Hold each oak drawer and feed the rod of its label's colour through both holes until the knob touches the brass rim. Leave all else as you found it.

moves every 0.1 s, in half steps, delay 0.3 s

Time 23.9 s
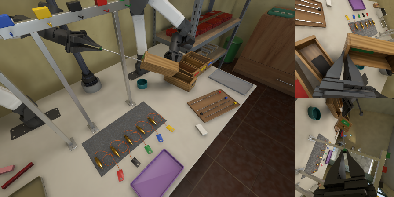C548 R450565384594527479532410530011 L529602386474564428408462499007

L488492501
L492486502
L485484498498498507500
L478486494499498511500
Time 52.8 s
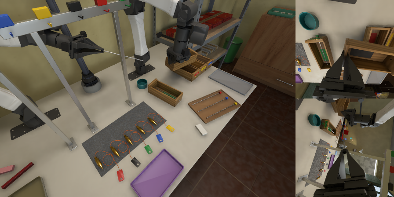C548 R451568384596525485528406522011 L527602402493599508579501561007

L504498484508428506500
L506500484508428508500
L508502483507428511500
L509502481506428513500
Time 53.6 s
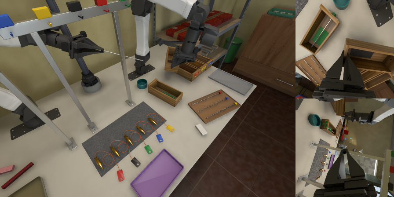C548 R451568384596525485528406522011 L529603396480598503508499600007

L517522481492432525500
L514522482489432528500
L514518484488432530500
L514514484484432533500
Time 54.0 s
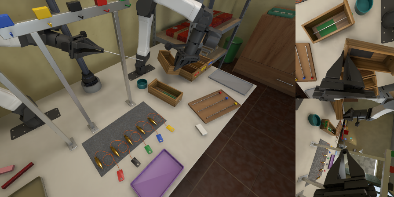C548 R451568384596525485528406522011 L532606392472595491467500595007

L514506484482434534500
L511496487480434534500
L509486489478436533500
L508480492477436536500
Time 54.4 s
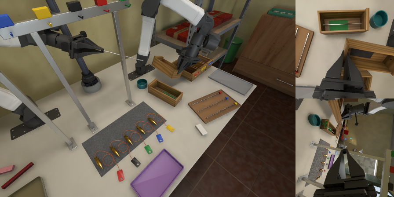C548 R451568384596525485528406522011 L536609389466589471434500575007

L506478492475436538500
L507476494473436538500
L507474496473438538500
L508470498473440537500
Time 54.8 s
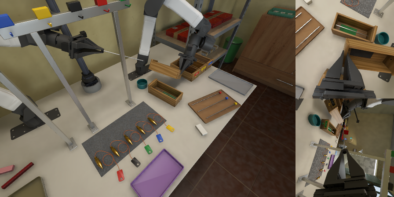C548 R451568384596525485528406522011 L538608388466581451415496552007

L508468500473442537500
L507468502474448534500
L505468503476454532500
L492468502478464527500
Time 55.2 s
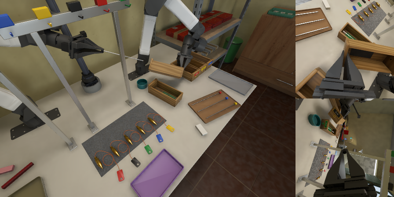C548 R451568384596525485528406522011 L540606388473565429404480518007

L479468500483472521500
L477474498488482516500
hold
L493484498
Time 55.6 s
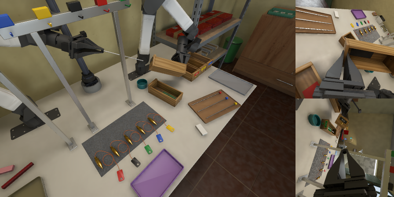C548 R451568384596525485528406522011 L541603388483553417406466498007

hold
hold
L493486498494496502500
L489486499496498499500
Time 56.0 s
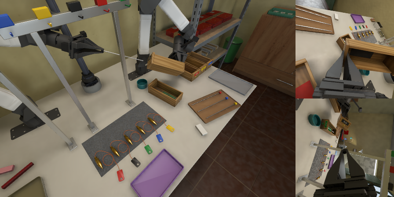C548 R451568384596525485528406522011 L539602389484551416407464495007

L482484497
L478482496495498504500
L474482495
L474482497
L481484497
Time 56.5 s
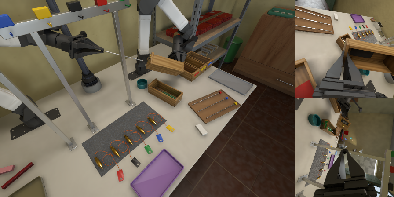C548 R451568384596525485528406522011 L538601389485552416406465495007

hold
hold
hold
L488486493496496507500
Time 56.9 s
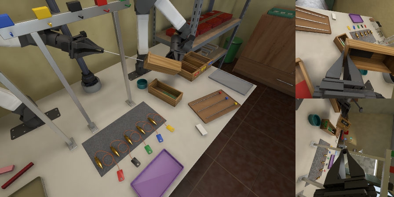C548 R451568384596525485528406522011 L534600388485551416406465496007

L485482490494496508500
L483482490
L483480492494498508500
L485480492
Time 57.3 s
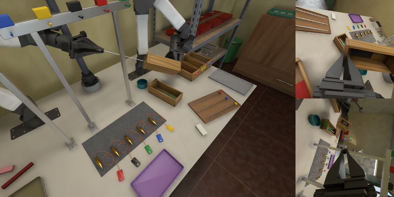C548 R451568384596525485528406522011 L534600388485551416406465495007

hold
L492486492495498505500
L492490492495498504500
L491492498
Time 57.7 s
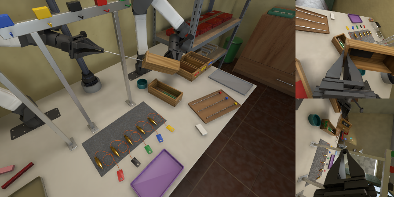C548 R451568384596525485528406522011 L532599388485551415407464495007

L493494506497498505500
L493488506497498503500
L493486504
L484486496498500507500
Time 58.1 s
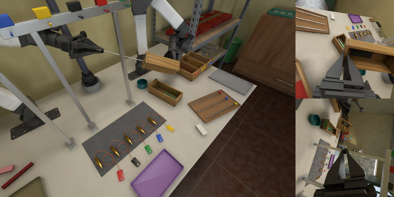C548 R451568384596525485528406522011 L532599388486551415406466495007

R501496496 L475488490499500511500
L475490490
L479492491497500513500
hold
